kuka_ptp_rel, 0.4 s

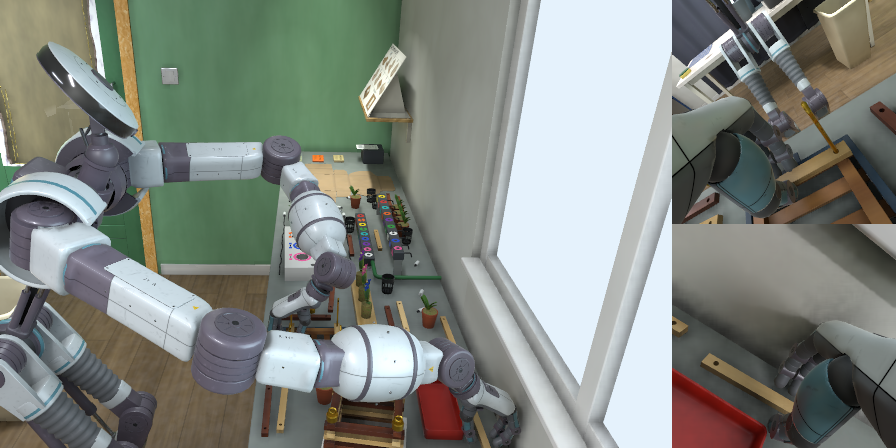R joints 104 36 -91 53 72 -42 26, 1003 -347 27, -1 0 -100, 100 0 -1, 34, tips 21 31 153, 33 85 154, 9 85 154. L joints 116 22 -111 95 123 -81 -116, 565 -9 40, 1 -2 -100, 100 2 1, 10, tips 22 -41 153, 34 -71 155, 8 -72 154. Torso joints 444. Base. Camera 594 -1276 976, 6 90 -42, 100 -5 3

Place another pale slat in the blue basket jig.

R: PTP_REL {A1 -0.56, A2 -0.55, A3 0.13, A4 -1.07, A5 0.17, A6 0.49, A7 -0.53}
R: SET_thumb({thumb_x 0.9, thumb_y 0.6, thumb_z 0.0})
L: PTP_REL {A1 -0.07, A2 -0.06, A3 0.00, A4 -0.23, A5 0.04, A6 -0.09, A7 -0.16}
L: GRIP(0.0)
